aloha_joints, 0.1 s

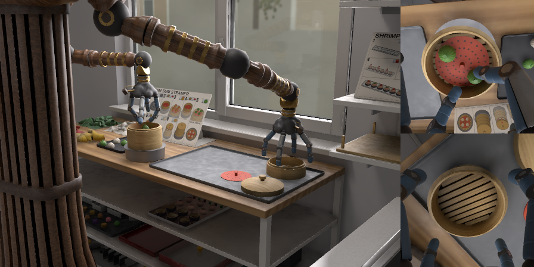R joints 65 71 -101 59 78 -70 -96, 682 -667 84, 0 0 -100, -6 100 0, 185, tips 0 -102 179, 103 0 179, 0 103 179, -103 0 179. L joints 32 67 -98 109 67 -90 20, 570 25 191, -2 0 -100, -52 85 1, 38, tips 0 29 179, 144 0 159, 0 -29 178, -146 0 157. Torso joints 491. Base. Camera -1127 -1369 670, 82 52 -25, 53 -85 0
[0.564, 1.171, -1.708, 1.904, 1.161, -1.576, 0.344, 0.20, 0.000, 0.029, 0.179, 0.144, 0.000, 0.159, 0.000, -0.029, 0.178, -0.146, 0.000, 0.157, 1.143, 1.235, -1.768, 1.029, 1.369, -1.229, -1.679, 0.95, 0.000, -0.102, 0.179, 0.103, 0.000, 0.179, 0.000, 0.103, 0.179, -0.103, 0.000, 0.179, 0.491, 0.000, 0.000, 0.000]

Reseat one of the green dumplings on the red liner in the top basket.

[0.585, 1.188, -1.695, 1.866, 1.205, -1.554, 0.230, 0.19, 0.000, 0.029, 0.179, 0.146, 0.000, 0.158, 0.000, -0.029, 0.178, -0.146, 0.000, 0.158, 1.145, 1.236, -1.768, 1.032, 1.369, -1.230, -1.679, 0.95, 0.000, -0.102, 0.179, 0.102, 0.000, 0.179, 0.000, 0.103, 0.179, -0.102, 0.000, 0.179, 0.490, 0.000, 0.000, 0.000]
